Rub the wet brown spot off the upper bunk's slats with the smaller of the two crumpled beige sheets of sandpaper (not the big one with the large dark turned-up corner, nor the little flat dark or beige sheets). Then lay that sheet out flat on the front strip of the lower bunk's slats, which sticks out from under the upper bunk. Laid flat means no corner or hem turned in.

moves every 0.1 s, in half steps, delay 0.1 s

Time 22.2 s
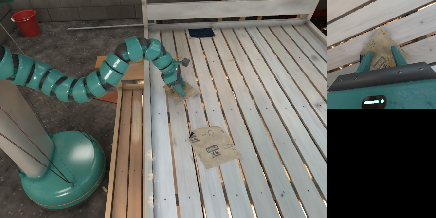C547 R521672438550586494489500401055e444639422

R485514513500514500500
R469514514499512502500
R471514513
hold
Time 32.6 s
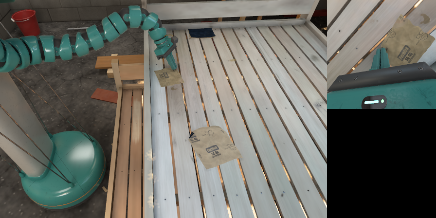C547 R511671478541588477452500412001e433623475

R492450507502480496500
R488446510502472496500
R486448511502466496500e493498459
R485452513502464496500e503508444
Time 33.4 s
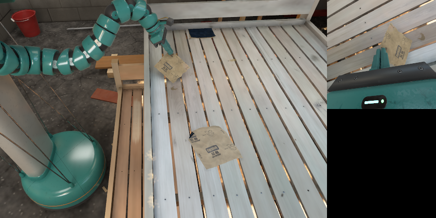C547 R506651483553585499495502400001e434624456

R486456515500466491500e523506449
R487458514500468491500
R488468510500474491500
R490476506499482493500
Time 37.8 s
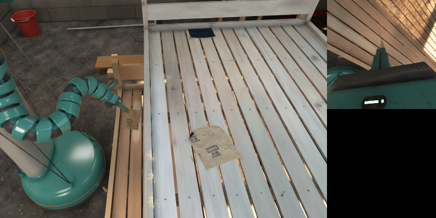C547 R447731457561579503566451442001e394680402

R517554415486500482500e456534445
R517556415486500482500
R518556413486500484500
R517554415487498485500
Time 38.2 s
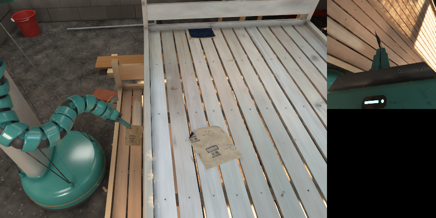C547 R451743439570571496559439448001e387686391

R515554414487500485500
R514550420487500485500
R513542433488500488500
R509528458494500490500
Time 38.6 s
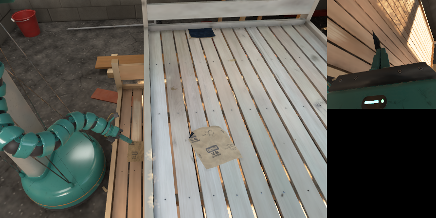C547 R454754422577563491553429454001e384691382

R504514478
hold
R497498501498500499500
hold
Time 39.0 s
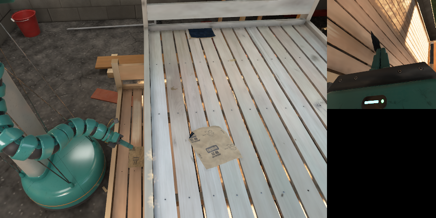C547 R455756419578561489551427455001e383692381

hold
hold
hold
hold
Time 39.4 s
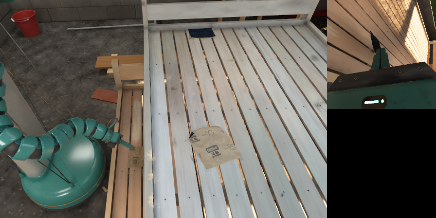C547 R455756419579561489551427455001e383692381

hold
hold
R489508514
R480520528
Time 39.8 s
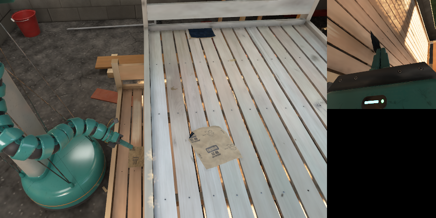C547 R454756420579561489551427455001e383693382

R472530540
R467536544
R467542544
R472548540
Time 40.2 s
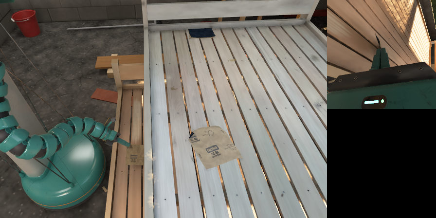C547 R448764428579561489551426455001e379701389

R476550535e488532539
R478550532
R482550523
R488546521
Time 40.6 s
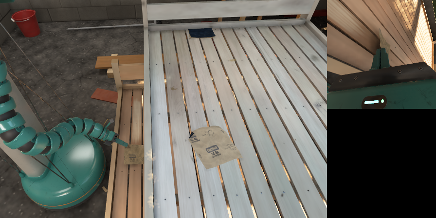C547 R444773434579561489550426455001e377706395

R490540515
R491534513
R495520506
R498506504
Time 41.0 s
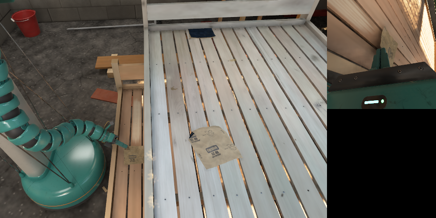C547 R443782437579561489550426455001e374711402

hold
hold
hold
hold
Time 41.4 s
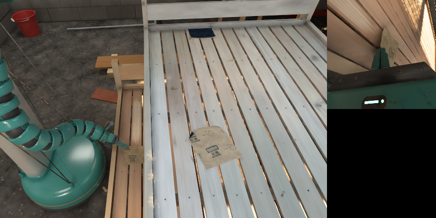C547 R442782437579561489551427455001e374711402

R501498503
hold
R501498503
hold
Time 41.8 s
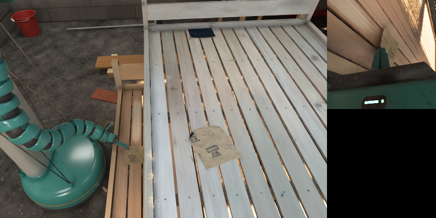C547 R443782437578561489551427455001e374711402

hold
hold
R500498500500500500533
hold
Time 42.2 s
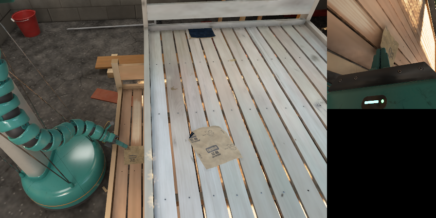C547 R443782437578561489551427455001e374711402

hold
hold
hold
hold
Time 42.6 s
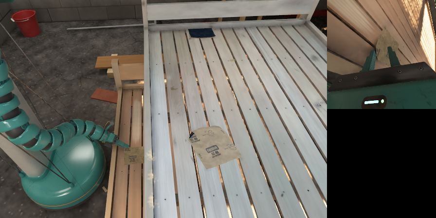C547 R443782437578561489551427455034e374711402

hold
hold
R492492503
R482480505
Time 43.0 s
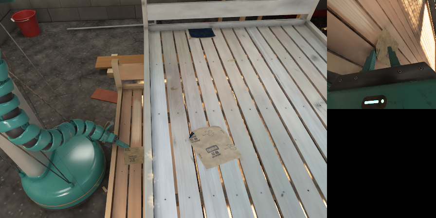C547 R442781437578561489551427455034e374711402

R476472504501500503500
R476472499505500507500
R485480495512500512500
R502496492518500518500
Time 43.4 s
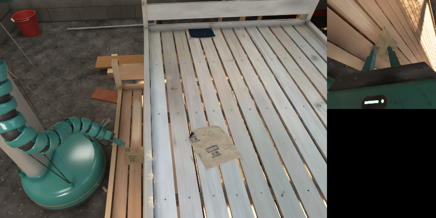C547 R438776438575565492555432452034e373708397

R512506493523498522500
R517510493525498526500
R516510490526500528500
R517510488526500528500
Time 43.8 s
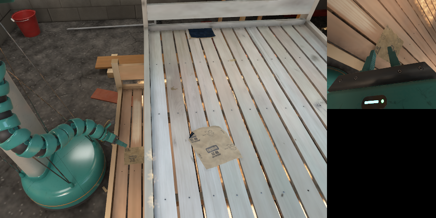C547 R441777436562578505565452442034e379702389

R517510488524498528500
R514510489524498528500
R513510491524500528500e562454468
R512514493524500528500
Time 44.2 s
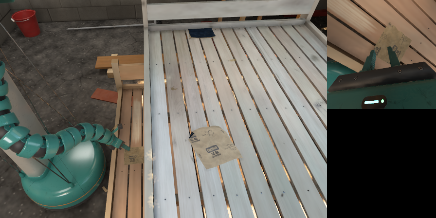C547 R444780434546587520573476436034e390694382

R512518495522500524500
R507524499518500518500
R502530501514500511500
R502530501512502508500
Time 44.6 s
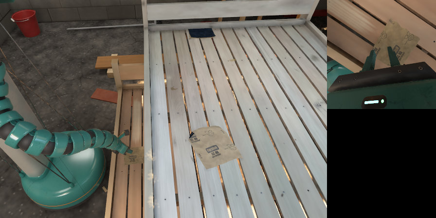C547 R446785433534589532575495434034e401690380

R499522502508502506500
R498510499
R496504498500500500497
R497504501500500500490
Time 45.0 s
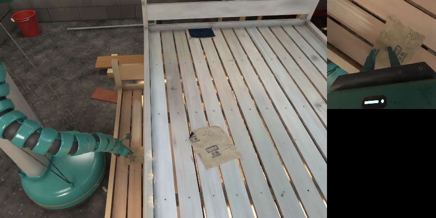C547 R447787433532588535575500434034e403690380

R497504501499500502490
R497504501499500502504
R498504499498500499509
hold
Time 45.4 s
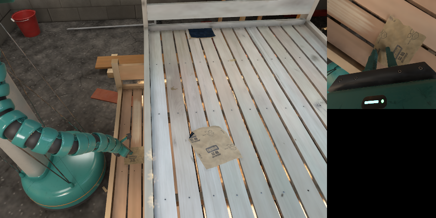C547 R446787433531588535575500434025e404690380

hold
R496504503499500502497
R496504503499500502490
hold
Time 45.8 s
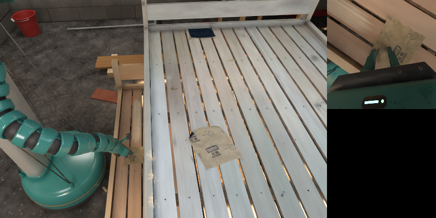C547 R447787433531588535575500434025e404690380

R497504501500500500509
hold
hold
hold
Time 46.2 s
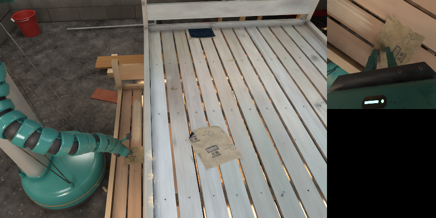C547 R447787433531588535575500434025e404690380

R496488503
R495470506
R491446513498500499500
R487432518495500496500
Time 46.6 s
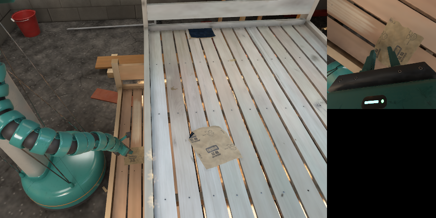C547 R446782434531588535575499434034e403686379

R482426527495500496500
R480426532494500495500
R476430535495500493500e472478507
R479434534495500493500e463492507
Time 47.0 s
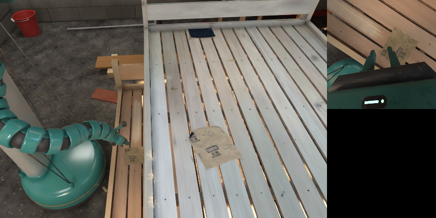C547 R442767440535588531575493434034e397680379

R482436533495500493500e464500509
R481434535494500495500e465500512
R481440531494500495500e464508514
R488452525e469514514
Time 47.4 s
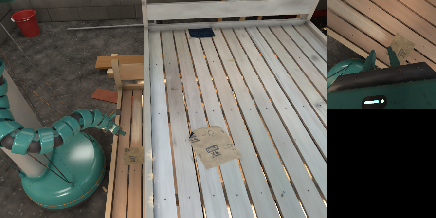C547 R438754447539588528574487434034e390680382

R493470514497500496500e478512509
R496486509e489504504
Re497502501
hold
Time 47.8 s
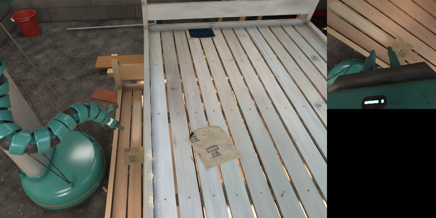C547 R437750449541587527574485434034e387682383

hold
hold
hold
hold
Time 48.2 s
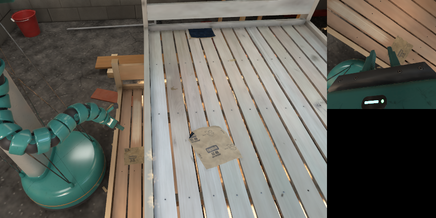C547 R437750449541587527574486434034e387682383

R497500501
hold
hold
R500500500
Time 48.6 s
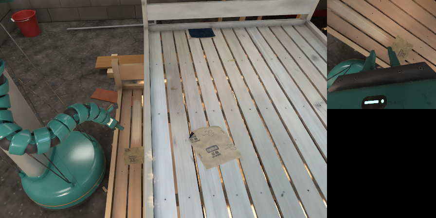C547 R437750449541587527574486434034e387682383

hold
hold
hold
hold
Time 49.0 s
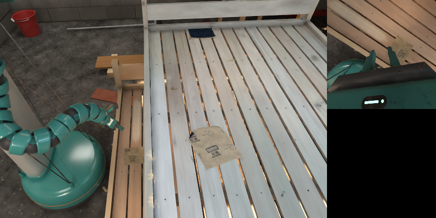C547 R437750449541587527574486434034e387682383

hold
hold
hold
hold
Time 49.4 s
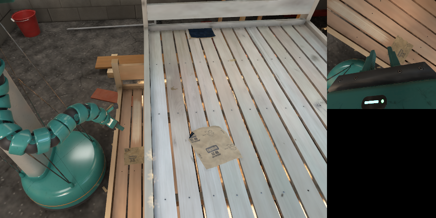C547 R437750449541587527574486434034e387682383

hold
hold
hold
hold
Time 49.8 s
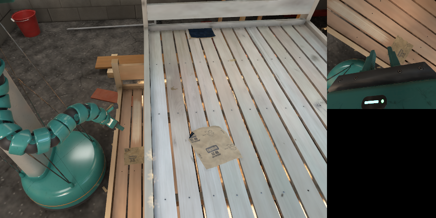C547 R437750449541587527574486434034e387682383

hold
hold
hold
hold
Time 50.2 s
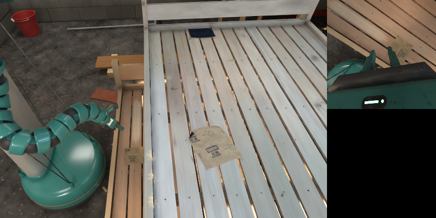C547 R437750448541587527574486434034e387682383

done
